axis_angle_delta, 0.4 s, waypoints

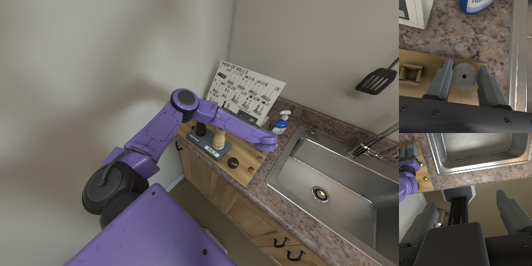R 553 -199 487, 0 0 -100, 0 -100 0, 94. L 648 65 39, 64 -2 -77, -3 -100 0, 40. Base. Head 41 49. Camera 109 51 603, 50 43 -75, 66 -75 0

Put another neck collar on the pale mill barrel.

right position: 0.0 0.0 0.0
left position: -2.5 2.8 7.6; rotation: -0.42 -0.84 0.33 0.1; gripper: 0.1
base: 0.0 0.0 0.0
